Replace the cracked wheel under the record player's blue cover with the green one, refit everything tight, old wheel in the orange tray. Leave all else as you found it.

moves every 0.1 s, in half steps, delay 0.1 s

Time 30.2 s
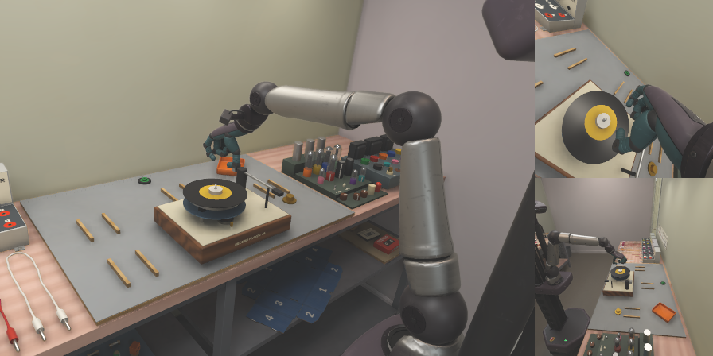C524 R481606496500600500423500563029t516517607i516577608m506543574r490540566l479539560e570542423

R495548491
hold
R503510497
hold
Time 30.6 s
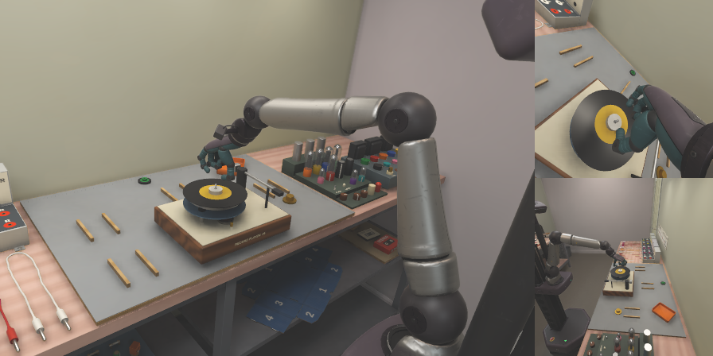C524 R479613494500600500422500563029t516517607i516577608m506543574r490540566l479539560e569543423

hold
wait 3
R504498502
hold
hold
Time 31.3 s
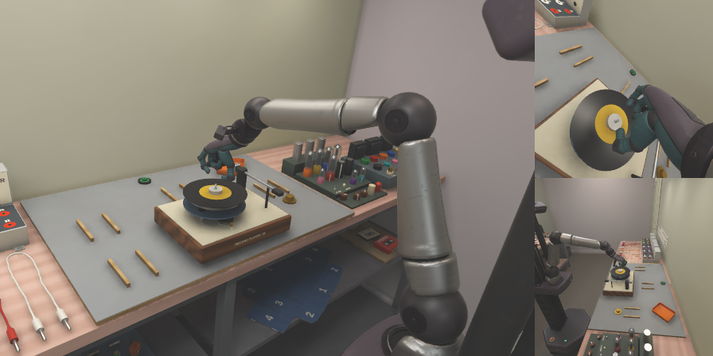C524 R479613494500600500422500563029t516517607i516577608m506543574r490540566l479539560e569543423

R503498500
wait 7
R503518500
R504538502
R504550502
